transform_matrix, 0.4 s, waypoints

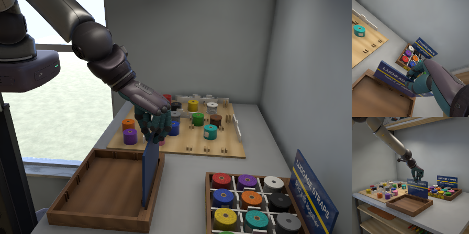R 529 -312 162, 0 0 -100, 100 -8 0, 1, tips 15 38 124, 24 54 125, 6 54 126, -10 42 59, -21 40 54. Base. Camera 576 -857 455, 1 91 -41, 100 0 2
matrix: 0.084 0.996 0.000 0.529 0.996 -0.084 0.001 -0.312 0.001 0.000 -1.000 0.162; gripper: 0.001; thumb: 0.015 0.038 0.124; index: 0.024 0.054 0.125; middle: 0.006 0.054 0.126; ring: -0.010 0.042 0.059; little: -0.021 0.040 0.054
base: 0.000 0.000 0.000

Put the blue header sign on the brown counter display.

matrix: 0.072 0.997 0.005 0.531 0.997 -0.072 0.035 -0.314 0.035 0.002 -0.999 0.159; gripper: 0.000; thumb: 0.016 0.045 0.122; index: 0.023 0.051 0.124; middle: 0.006 0.050 0.124; ring: -0.010 0.042 0.058
